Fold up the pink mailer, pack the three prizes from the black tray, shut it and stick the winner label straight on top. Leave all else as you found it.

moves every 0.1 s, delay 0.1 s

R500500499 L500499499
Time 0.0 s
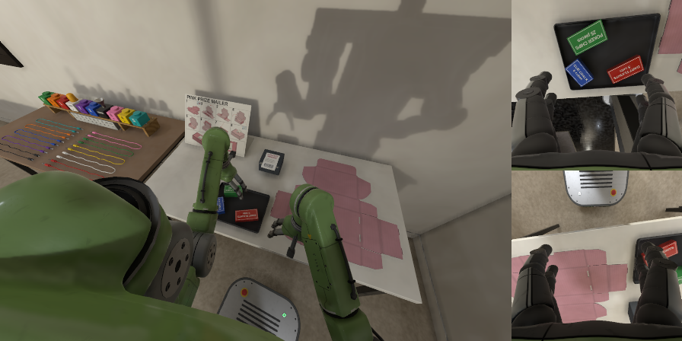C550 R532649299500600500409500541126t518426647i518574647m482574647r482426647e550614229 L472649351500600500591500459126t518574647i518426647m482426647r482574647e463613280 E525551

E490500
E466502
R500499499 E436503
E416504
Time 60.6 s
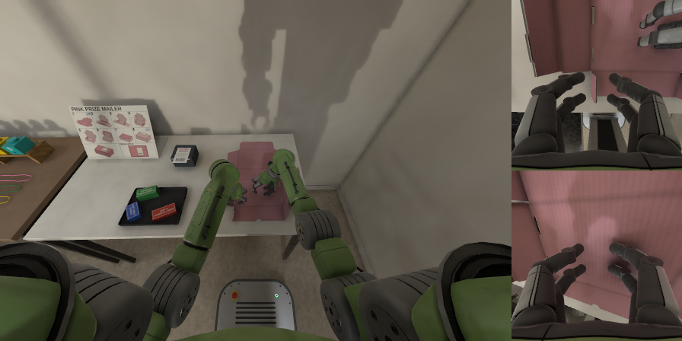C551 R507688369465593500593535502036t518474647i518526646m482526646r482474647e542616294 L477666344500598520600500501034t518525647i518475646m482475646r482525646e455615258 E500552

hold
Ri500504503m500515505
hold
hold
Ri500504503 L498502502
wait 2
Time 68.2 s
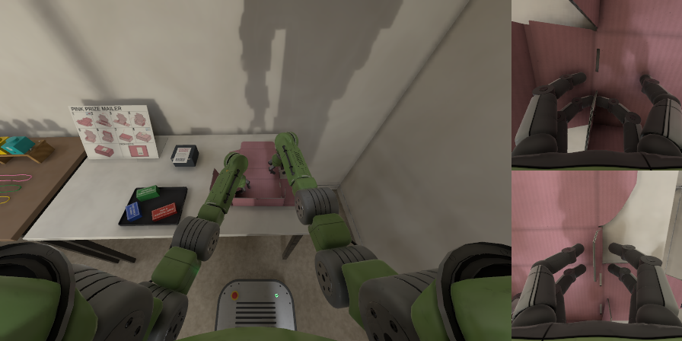C552 R532680396500598521600500500032t518476647i518524647m482525646r482475647e542609308 L475689370489599513599511503078t518571645i518477646m482491640r482505639e463617288 E500552

Rt500513498i500487496 Lt503496502
Rt500509498i500488495 Lt501491506i500499501
Ri500488494
Rt500504498i500488494
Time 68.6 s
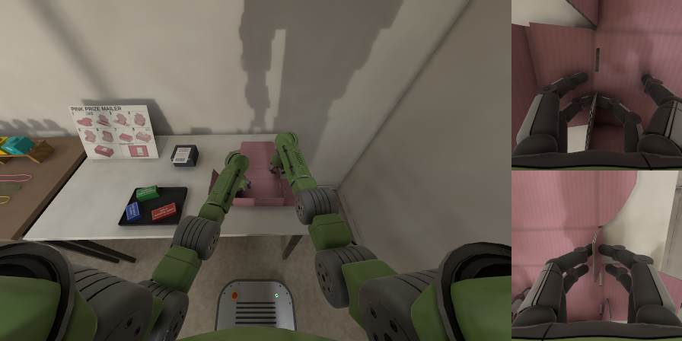C552 R532680396500598521600500500000t518493646i518509642m482521646r482479647e542609308 L475689369488598512599512502075t520571644i518480647m482491640r482505639e463617289 E500552

Rt500507497i500488494
Rt500509496i500489494
Rt501511495i500489494
Rt501513495
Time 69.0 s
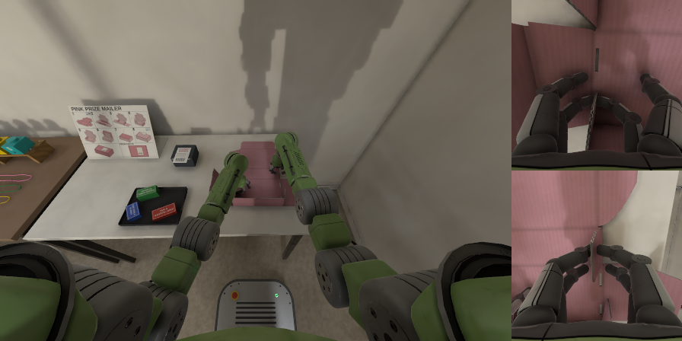C552 R532681396500598521600500500000t518493646i518507641m482521646r482479647e542609308 L475689369489599513599511502075t520571645i518479647m482492641r482505639e463617288 E500552

Rt501514494
hold
hold
hold
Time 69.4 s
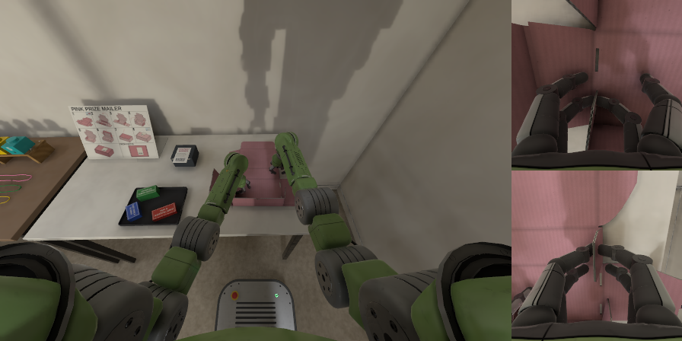C551 R532681396500598521600500500000t519495646i518508641m482521646r482479647e542609308 L475689370489599513599511502075t520571645i518479647m482492641r482505639e463617288 E500552

R501500502
hold
hold
hold
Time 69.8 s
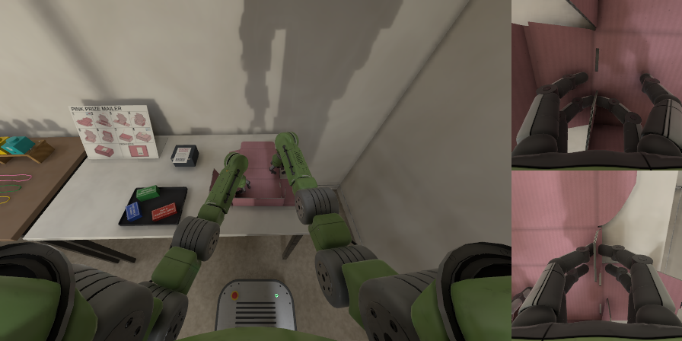C551 R533680396500598521600500500000t519495646i518508641m482521646r482479647e543609308 L475689370489599513599511502075t520571645i518479647m482492641r482505639e463617288 E500552

R500499499 L496522494
R501497496 L496525494
R502495493 Lt499497501i500497499
R502495491 Lt498497502i500495499
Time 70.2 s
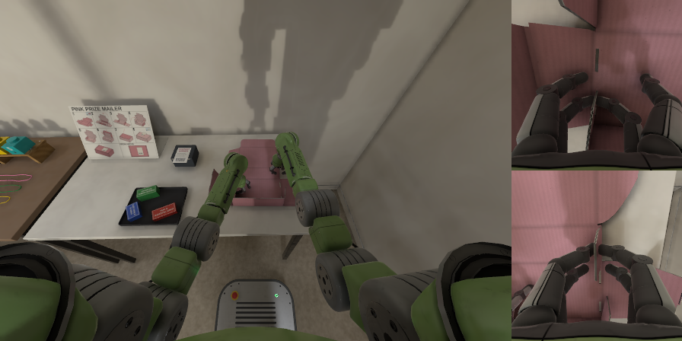C551 R533679395500598521600500500000t519495646i518509642m482521646r482479647e543609307 L475689370490599513599510502075t519571645i518479647m482492640r482505639e462617289 E500552

R502496488 Lt497497502i500494498
R502496485 L497525493t497496503i500493499
R502497482 Lt499494503
R502499480 Lt501492504i500495502
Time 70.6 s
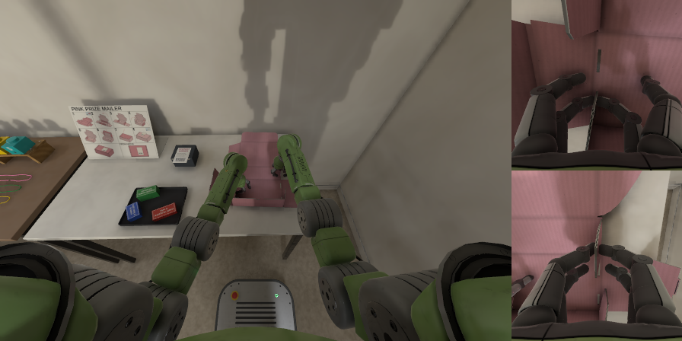C551 R534677388500598521600500500000t520496646i518509642m482521646r482479647e544612300 L475689370490599513600510502081t516573645i518476645m482492640r482505639e462617288 E500552

R503502479
R503506479498500499500
R502511479497501496500
R501515480497501494500
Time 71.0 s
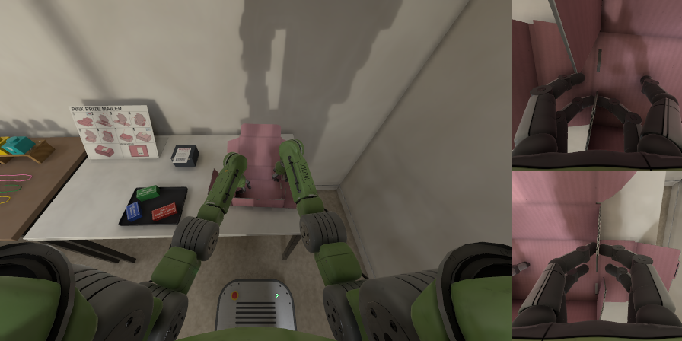C551 R535677380501598521600499500000t520496646i518509642m482521646r482479647e545615292 L475689370491599513600509502082t516573646i518475646m482492640r482505639e462617289 E500552

R501519481496501494500
R501521484496501494500
R501522488496501494500t497499499
R500521492496501495500t496498499
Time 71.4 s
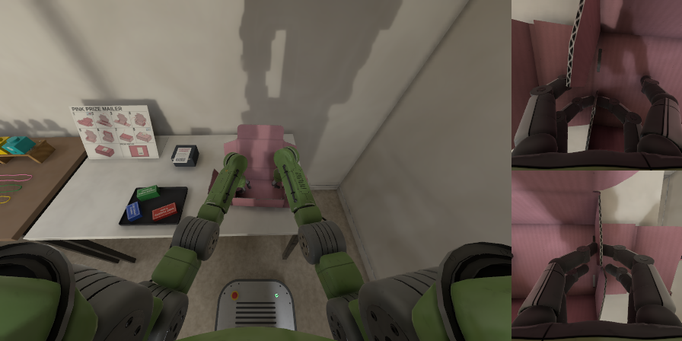C551 R535681374509598520600491498000t520497645i518510642m482521646r482479647e544617287 L475689371490599514600509502082t516573646i518474646m482492640r482506639e463617290 E500552

R500519495496501497500t495499499
R501515497497501498500t496504498
Rt498509497
R500509500
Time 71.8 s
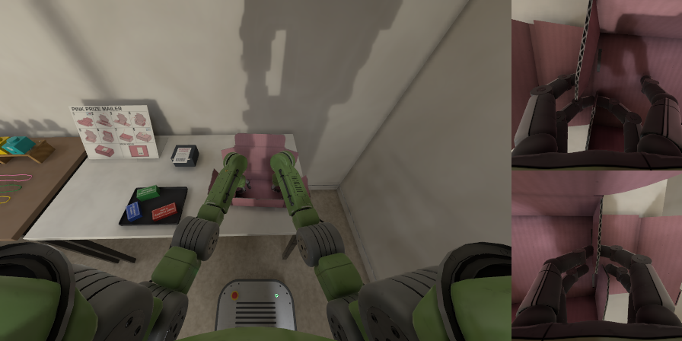C551 R535685371514598517599486497000t515490646i518505639m482521647r482479647e543619286 L475689371490599514600509502082t516573646i518474646m482492640r482506639e462617289 E500552

hold
hold
Rm500493501r500507501
Rm500488497r500513496
Rr500513496
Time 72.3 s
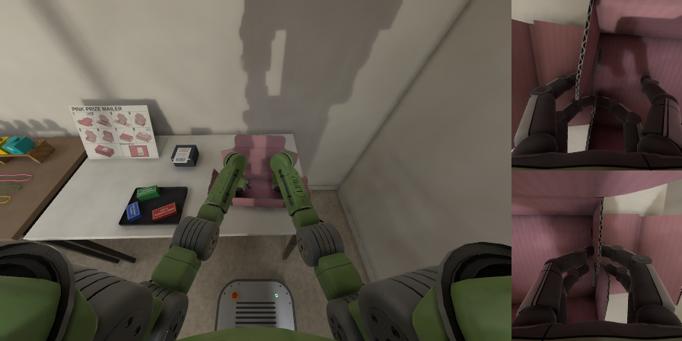C551 R535685371514598517599486497000t515491646i518506640m482520648r482482647e543619286 L475689371490599514600509502082t516573646i518474646m482492640r482506639e462617289 E500552

Rm500492496r500513495
Rm500498498r500512494
Rm500499499r500512494
Rr500509495
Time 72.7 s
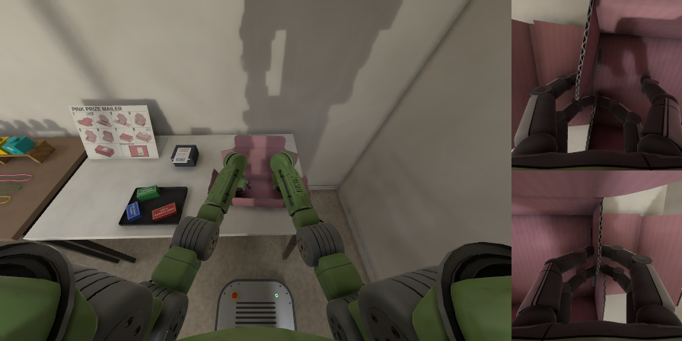C551 R535685371514598517599486497000t515491646i518506640m482515645r482498640e543619286 L475689371490599514600509502082t516573646i518474646m482492640r482506639e462617289 E500552

hold
hold
R500513501 L497518495497500505500t502485500i500491500m500488506r500513507
R501518501 L498511497499500501500t502480500
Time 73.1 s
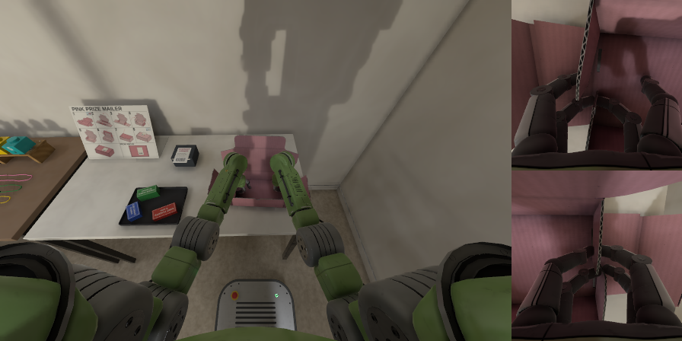C551 R535686371514598517599487497000t515491646i518506640m482516645r482501639e543619286 L475689370491599514600509502082t517572646i518474646m482492640r482506639e462617289 E500552

R501517500r500505497 L498503500499500502500t501475500r500512506
Rr500507495 L499495502t500476501i500495501
Rr500509494 L500495501500500503500t500482501
Rm500496499r500509495 L500494499t500487500m500498501
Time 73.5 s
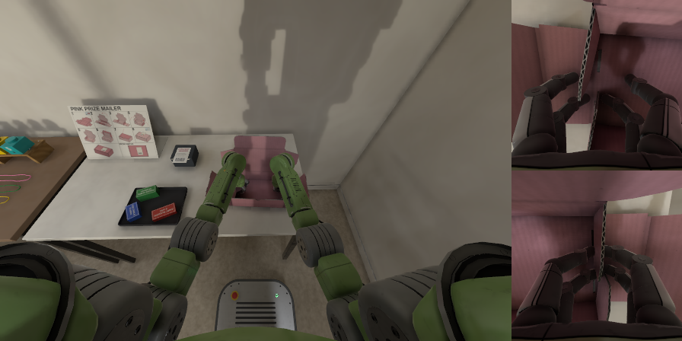C552 R535688370514597517599487497000t515492645i518507640m482517646r482505636e543619284 L475688370492599513600508501064t518545646i518465646m482481646r482517646e462617287 E500552

Rr500508496 L498477494498502499500t500492500m500484501r500517501
Rm500494498r500505498 L497455491496503496500r500517500
L495445489495503494500
L493445489494503494500
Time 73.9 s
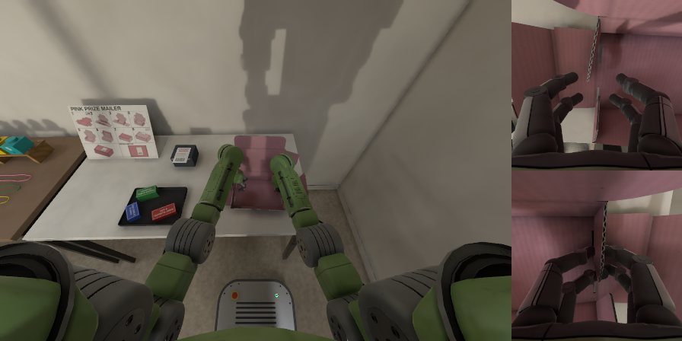C552 R535688370514598517599487497000t515492645i518507640m482519646r482510633e543619284 L474675367496599511600505498055t518535647i518465647m482468647r482531647e461613285 E500552

L488450494493503494500r500502500
L484458499493501495500
L488475501495500498500
hold
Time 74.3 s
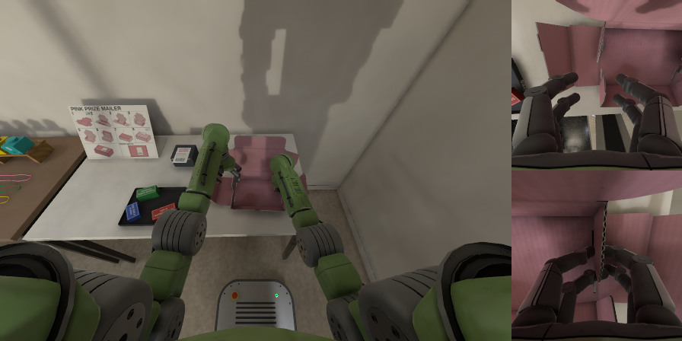C552 R535688370514598517599487497000t515492645i518507640m482519646r482510633e543619284 L469655365504600503600497495054t518535647i518465647m482465647r482535647e458602287 E500552

L500499500499500500500
hold
Rm500509500r500491506
Rr500489507
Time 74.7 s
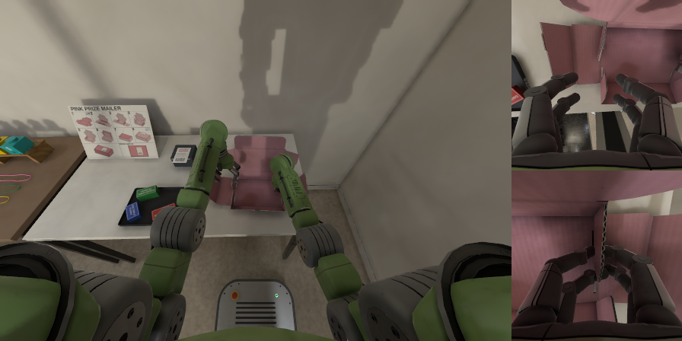C552 R535688370514597518599487497000t515492645i518507640m482519646r482510633e543620284 L469654364504600501600497495054t518535647i518465647m482465647r482535647e457600288 E500552

Rm500509501r500489507
Rr500488506
Rm500504501r500488506
Rm500506500r500488505
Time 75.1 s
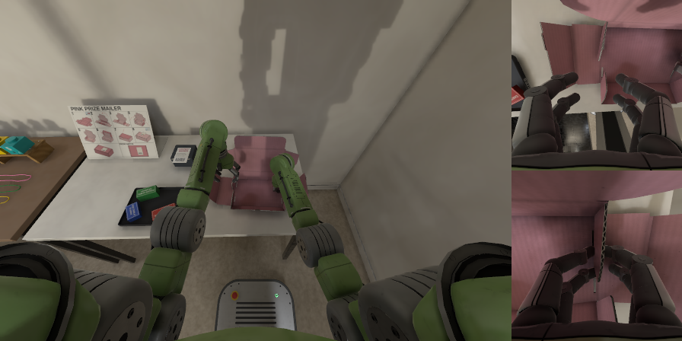C552 R535688370514598517599487497000t515492645i518507640m482527647r482499641e543619284 L469654364503600501600497495054t518535647i518465647m482465647r482535647e457600288 E500552

Rm500508500r500487505
Rm500508500r500487504
Rm500498500r500490502
Rm500494500r500491500
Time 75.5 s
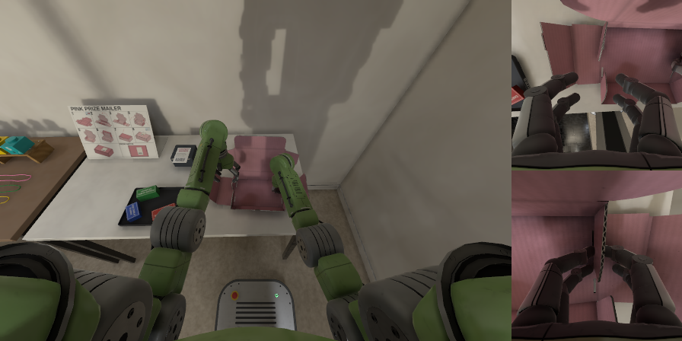C552 R535688370514597517599487497000t515492645i518507640m482534646r482485646e543619284 L469654364503600501600497495054t518535647i518465647m482465647r482535647e457600288 E500552

Rm500491500r500491500
Rr500491501
Rm500499500r500489501
Rm500503500r500487502
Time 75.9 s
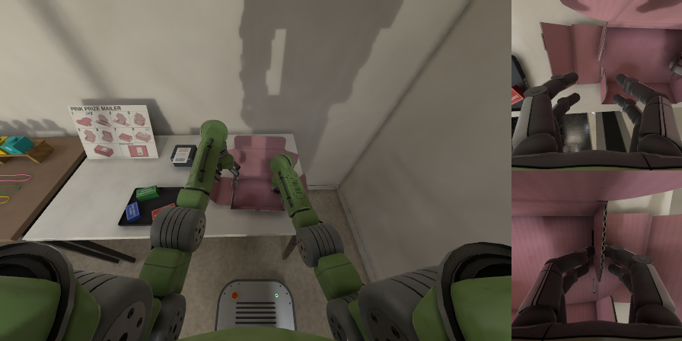C552 R535688370514597517599486497000t515492645i518507640m482526646r482478645e543619284 L469654364503600501600497495054t518535647i518465647m482465647r482535647e457600288 E500552

Re499496503 L503505497502500500500t500496500i500505500m500505500r500496500
L510515490508499501500t500495499i500507499m500507499r500493499
Rr500500502 L516526485513499502500t500499500i500501500m500502500r500499500
Rm500501500r500503502 L515537485513500502500t500498499i500504499m500504499r500497499
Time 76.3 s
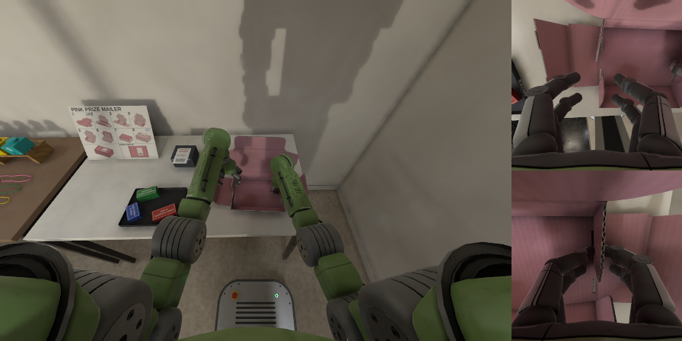C552 R535689370514598517599486497000t515492645i518507640m482529646r482475645e543619284 L472660362502600509600498496046t518531646i518469646m482470647r482531646e457604283 E500552

Rr500505501 L511540489510500501500t500490498i500514497m500515496r500486497
Rr500504502 L505536495t500499500i500502500m500502500r500499500
Rr500502502 L502526499t500501501i500497501m500497501r500502501
Rr500499502 L501513500m500492502
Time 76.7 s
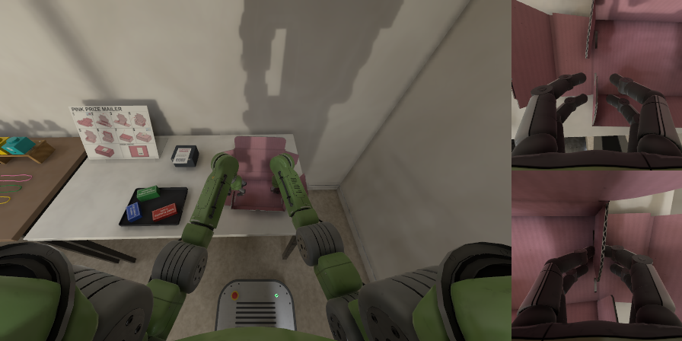C552 R535689370513598517599487497000t515492646i518507640m482529647r482478647e543619285 L475675359501598520600500496036t518527645i518475645m482476645r482525645e458615271 E500552

hold
hold
hold
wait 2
L501499499
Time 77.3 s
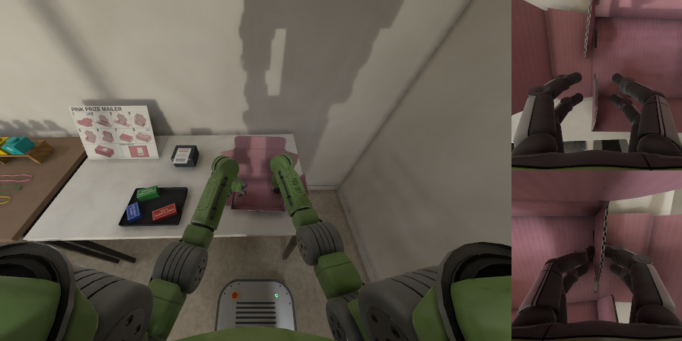C552 R535689370513598517599487497000t515492646i518507640m482529647r482478647e543619285 L476677359501598520600500496044t518530646i518470647m482470647r482529646e458616271 E500552

L502499499
hold
hold
Lt500497500i500499500m500504500r500497500
Lt500487500m500506502r500494502
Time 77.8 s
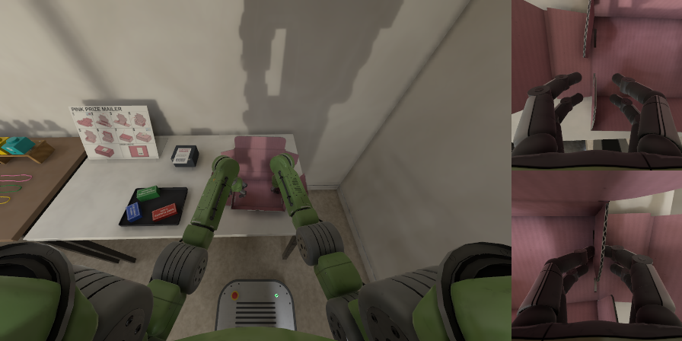C552 R535689370513598517599487497000t515492646i518507640m482529647r482478647e543619285 L476677358501598520600500496044t518530646i518470647m482470647r482529646e458616271 E500552

Lt500487500m500513497r500487497
Lm500513497r500487497
Lm500513496r500487496
Lm500512495r500488495
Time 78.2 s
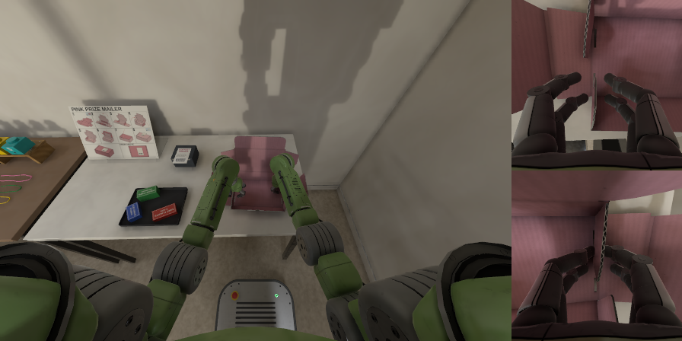C552 R535689370513598517599487497000t515492646i518507640m482529647r482478647e543619285 L476677358501598520600500496032t518517646i518469647m482481645r482518645e458616271 E500552

Lm500512495r500488495
Lm500511495r500489496
Lm500510496r500490496
Lm500511495r500490496
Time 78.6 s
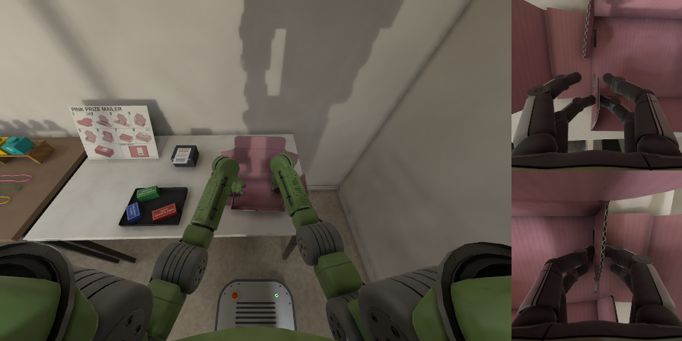C552 R535689370513598517599487497000t515492646i518507640m482529647r482478647e543619285 L476677358501598520600500496031t518516646i518469647m482492641r482507641e458616271 E500552

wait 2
L499501503
L498503507500499501500
L499505510499499503500
L499507511499499504500
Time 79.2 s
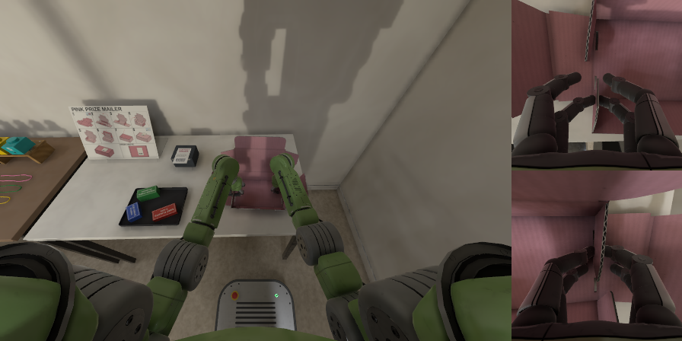C552 R535689370513598517599487497000t515492646i518507640m482529647r482478647e543619285 L475678360500598520600501497031t518516646i518469647m482493641r482507641e458616272 E500552

L499509511499499504500
L499510510499499504500
L500512509499499504500
L500513508499500505500
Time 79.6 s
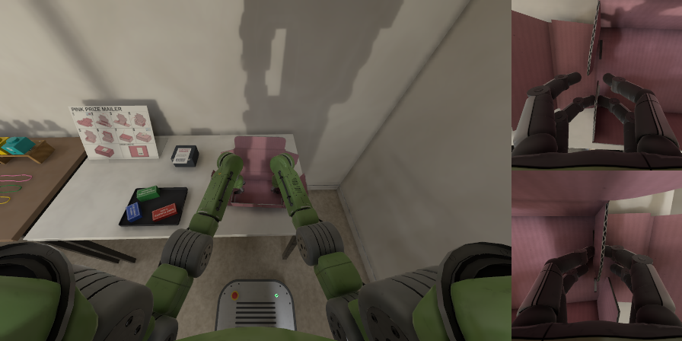C552 R535689370513598517599487497000t515492646i518507640m482529647r482478647e543619285 L474681365494598518600507498031t518516646i518469647m482493641r482507641e460615279 E500552

L501512505499500504500
L501511503499499503500
L500510501500499503500
L500509500500500502500
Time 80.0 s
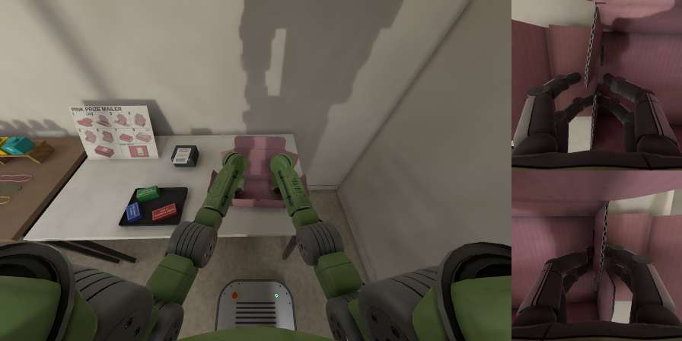C552 R535689370513598517599487497000t515492646i518507640m482529647r482478647e543619285 L474685368488598516599512499031t518516646i518469647m482493641r482507641e462615284 E500552

hold
hold
Lt500490499i500509500
Lt500484495i500510499
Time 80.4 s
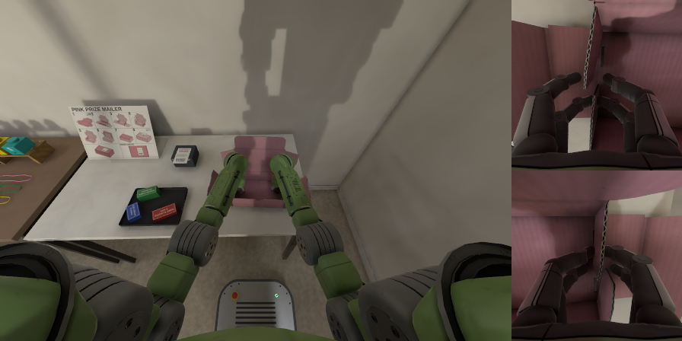C552 R535689371513598517599487497000t515492646i518507640m482529647r482478647e543619286 L474686368487598516599513499030t518516646i518469647m482492641r482506640e462616285 E500552

Lt500485496i500513497
Li500513496
Lt500497499i500513496
Li500512495
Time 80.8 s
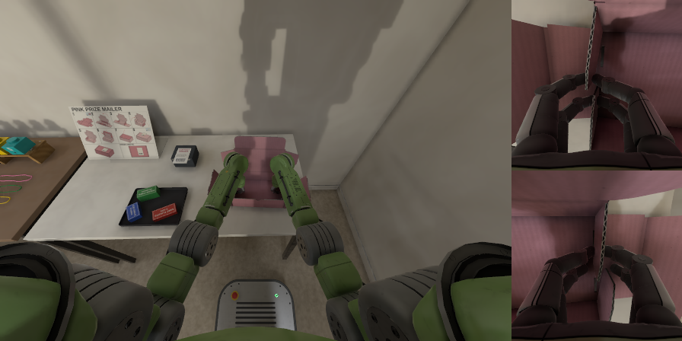C552 R535689371513598517599487497000t515492646i518507640m482529647r482478647e543619286 L474686368487598516599513499001t518500643i518483644m482492641r482506640e462616285 E500552

Lt500498498i500512495
Lt501496498i500512495r500492498
hold
hold
R502506498500500499500t500504499i500494498r500499500 L500512499
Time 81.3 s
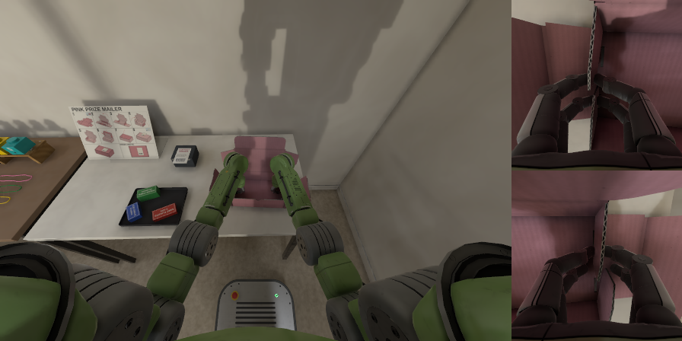C552 R535689371513598517599487497000t515492646i518507640m482529647r482478647e543619285 L474686368487598516599513499000t519502643i518487643m482492641r482506640e462616285 E500552

R502503499500500500500t500501500i500499500r500501500 L500517499
R501500501t500499500i500501500m500501500r500499500 L500516498t499497499
R500497502t500498500i500501500m500502500r500498500 Lt499495498
R499497502t500498499i500502499m500503500r500497500 Lt499494498
